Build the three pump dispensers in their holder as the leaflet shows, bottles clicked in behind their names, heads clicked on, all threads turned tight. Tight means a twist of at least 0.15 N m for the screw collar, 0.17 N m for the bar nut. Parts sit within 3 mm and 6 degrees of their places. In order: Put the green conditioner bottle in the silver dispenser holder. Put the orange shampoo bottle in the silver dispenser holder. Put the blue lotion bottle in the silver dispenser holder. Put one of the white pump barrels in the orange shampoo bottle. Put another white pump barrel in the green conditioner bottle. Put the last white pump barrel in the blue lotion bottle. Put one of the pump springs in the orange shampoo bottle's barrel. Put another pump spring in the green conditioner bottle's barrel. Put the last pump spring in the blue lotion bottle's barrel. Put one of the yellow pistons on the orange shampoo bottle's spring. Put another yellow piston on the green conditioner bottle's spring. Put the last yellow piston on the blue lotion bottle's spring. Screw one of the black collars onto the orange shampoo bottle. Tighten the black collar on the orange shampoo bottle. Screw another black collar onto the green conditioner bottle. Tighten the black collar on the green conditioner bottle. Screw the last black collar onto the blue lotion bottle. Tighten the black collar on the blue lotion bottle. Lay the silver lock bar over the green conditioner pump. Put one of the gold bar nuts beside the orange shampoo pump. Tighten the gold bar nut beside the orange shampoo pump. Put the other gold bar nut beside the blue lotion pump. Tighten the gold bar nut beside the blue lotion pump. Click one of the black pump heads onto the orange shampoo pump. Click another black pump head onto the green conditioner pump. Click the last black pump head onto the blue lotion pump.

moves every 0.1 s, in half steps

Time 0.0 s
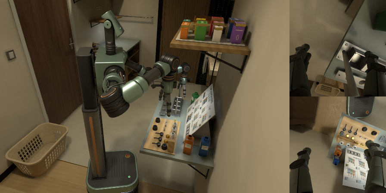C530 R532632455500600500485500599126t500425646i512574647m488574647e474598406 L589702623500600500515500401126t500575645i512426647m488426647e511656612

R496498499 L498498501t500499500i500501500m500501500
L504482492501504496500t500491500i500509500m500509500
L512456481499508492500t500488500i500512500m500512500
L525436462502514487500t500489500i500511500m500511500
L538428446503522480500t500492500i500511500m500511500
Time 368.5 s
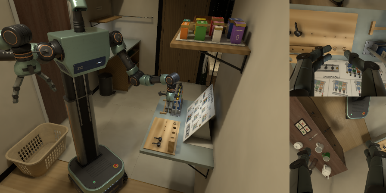C530 R391598418500600500567500575126t500425646i512574647m488574647e316564431 L547682520500600500524500597029t500524645i512477646m488478646e488647567

L465548413
L465548413
L465548413
L464550411
L466546415
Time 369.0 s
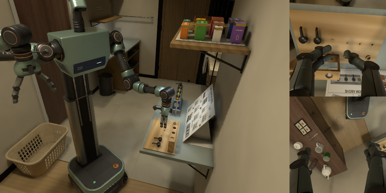C530 R391598418500600500567500575126t500425646i512574647m488574647e316564431 L538697494500600500525500597029t500524645i512477646m488478646e479646548

L468542422
L475534441
L484520465
L493506487
hold
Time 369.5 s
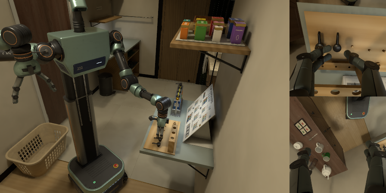C530 R391598418500600500567500575126t500425646i512574647m488574647e316564431 L532704480500600500525500597029t500524645i512477646m488478646e477641538

L501498504
hold
L499514504
L498532505500502500500
L498538505
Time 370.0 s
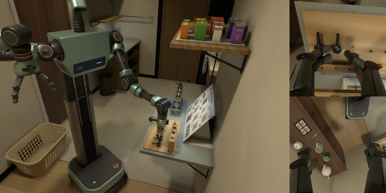C530 R391598418500600500567500574126t500425646i512574647m488574647e316564431 L532708480500600500525500597029t500524645i512477646m488478646e478641538

L499530503
L499518503
hold
hold
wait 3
L503498503
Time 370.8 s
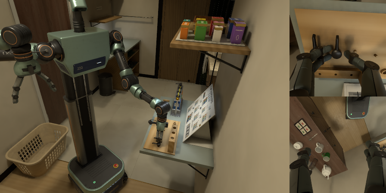C530 R391598418500600500567500575126t500425646i512574647m488574647e316564431 L532712480500600500525500597029t500524645i512477646m488478646e478641538

hold
hold
hold
Lt500496500i500504500m500504500
hold
Li500504500m500504500
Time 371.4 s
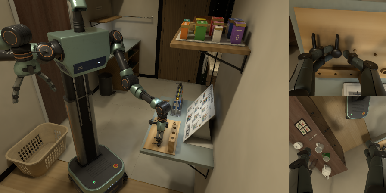C530 R391598418500600500567500574126t500425646i512574647m488574647e316564431 L532712480500600500525500597023t500520645i512480646m488481646e479641538

Lt500496500i500504500m500504500
Lt500496500i500504500m500504500
Li500504500m500504500
Lt500497499i500503499m500502499
Lt500484493i500513495m500513495
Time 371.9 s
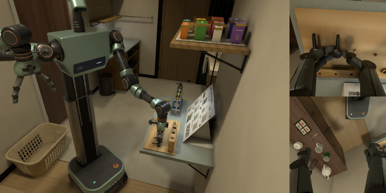C530 R391598418500600500567500574126t500425646i512574647m488574647e316564431 L532712480500600500525500597018t500518645i512483647m488483646e479641538

Lt500472485i500522490m500522490
Lt500468480i500526487m500526487
L499486504t500469481
L501454508t500469482i500527487m500527487
L506426517
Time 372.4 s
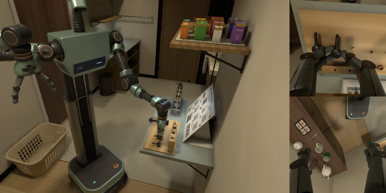C530 R391598418500600500567500575126t500425646i512574647m488574647e316564431 L533706481500600500525500597014t500515644i512484646m488484646e478642539

L511416532
L520418550
L528428568
L534438584499500503500
L538450595
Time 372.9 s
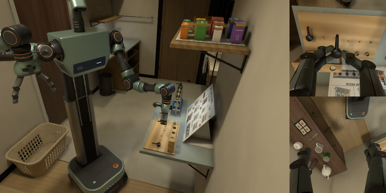C530 R391598418500600500567500575126t500425646i512574647m488574647e316564431 L539688497500600499525501597014t500515644i512484646m488484646e480645548

L540460601
L542466602
L543468604
L540470602498500501500
L542472606
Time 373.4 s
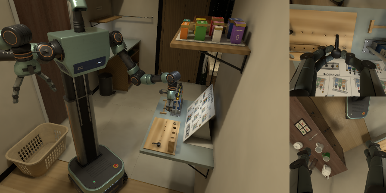C530 R391598418500600500567500574126t500425646i512574647m488574647e316564431 L549680521500600499525501597014t500515644i512484646m488484646e491646570

L543472604
L543472604500498500500
L540472602
L541470604498498501500
L541470604
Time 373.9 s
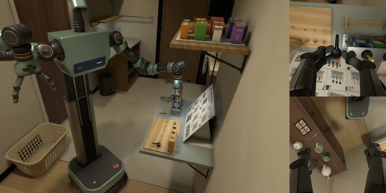C530 R391598418500600500567500575126t500425646i512574647m488574647e316564431 L560673547499600498524502597014t500515644i512484646m488484646e501636598

L542470606
L541470604t500470483i500528486
L540472601
L539474599498500501500
L536480591
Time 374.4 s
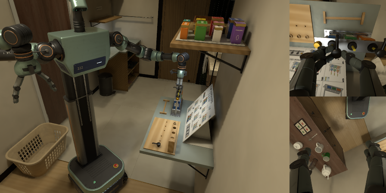C530 R391598418500600500567500575126t500425646i512574647m488574647e316564431 L572665577499600497524503597014t500515644i512484646m488484646e506617620

L526498567
L513510542
L505510520
hold
hold
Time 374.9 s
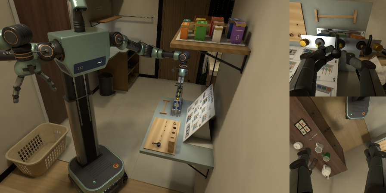C530 R391598418500600500567500574126t500425646i512574647m488574647e316564431 L575667584499600497524504597014t500515644i512484646m488484646e506612624

hold
hold
hold
L496498501
L496498499
hold
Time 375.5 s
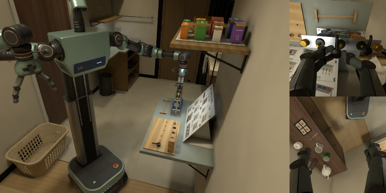C530 R391598418500600500567500575126t500425646i512574647m488574647e316564431 L575667584499600497524503597014t500515644i512484646m488484646e506612624

hold
L496498501
hold
L500502511502502499500
L502510518506502498500
L502510518506502498500t500471484
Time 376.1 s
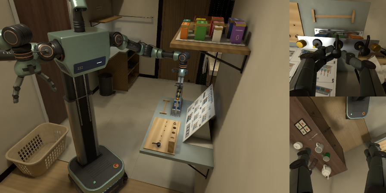C530 R391598418500600500567500575126t500425646i512574647m488574647e316564431 L575668586499600499525501597014t500515644i512484646m488484646e505612625

L500508511
L498504505
L496504501
L498510501
L498518501
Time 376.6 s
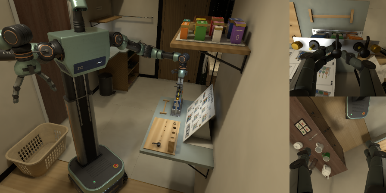C530 R391598418500600500567500574126t500425646i512574647m488574647e316564431 L575671587500600500526500597014t500515644i512484646m488485646e505613625

L498522501
L497530503
L499536503
L499544503t500469482i500526488m500526488
L499540503501500502500
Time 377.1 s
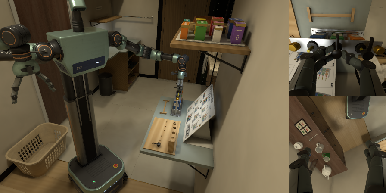C530 R389598418500600500567500575126t500425646i512574647m488574647e316564431 L575673587501600500526500597014t500515643i512484645m488485645e504616623

hold
L499522504
L499504504
L499502503
L499502503
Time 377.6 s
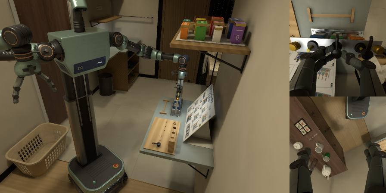C530 R391598418500600500567500575126t500425646i512574647m488574647e316564431 L575673587500600500526500597014t500515643i512484646m488485646e504615624

hold
hold
hold
hold
Lt500475487i500522491m500521491
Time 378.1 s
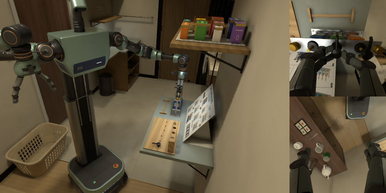C530 R391598418500600500567500574126t500425646i512574647m488574647e316564431 L575673587500600500526500597014t500515643i512484646m488485646e504615624

L497502503t500490496i500509497m500509497
Lt500501500i500499500m500499500
Lt500502500i500498500m500498500
Lt500502500i500497500m500497500
Lt500503500i500497500m500497500
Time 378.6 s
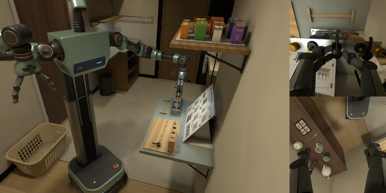C530 R391598418500600500567500575126t500425646i512574647m488574647e316564431 L575673587500600500526500597020t500518644i512481646m488482646e504615624

hold
Lt500501500
L498494501t500502500i500498500m500498500
L497470497t500503501m500498500
L494444489t500503501m500498500
